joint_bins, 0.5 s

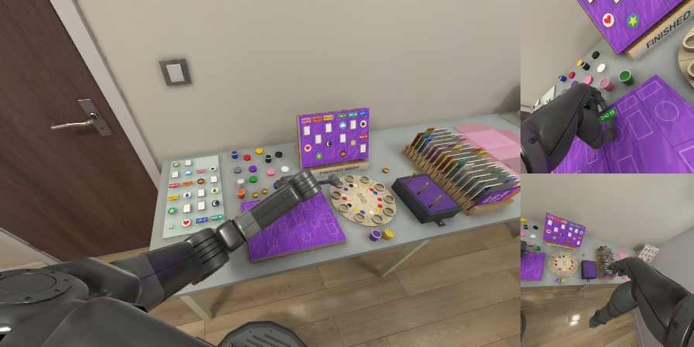R joints 6 132 31 99 123 -78 28, 365 -320 583, 0 0 -100, 100 0 0, 96, tips 15 -12 123, 21 106 124, 4 106 125, -13 107 122, -28 104 102. L joints 35 2 -38 76 -11 -89 66, 548 88 20, -2 0 -100, -85 -53 2, 9, tips 18 -29 107, 18 -63 108, 6 -43 69, -10 -41 61, -22 -40 55. Torso joints 331. Base. Head 20 46. Camera 75 26 643, 64 24 -72, 35 -94 -1

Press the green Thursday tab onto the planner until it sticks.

128 128 128 128 128 128 128 255 128 128 128 128 128 128 128 128 128 128 128 128 128 128 128 128 127 132 136 134 117 123 26 128 128 128 128 128 128 128 128 132 128 128 130 127 129 131 128 128 128 128 128 128
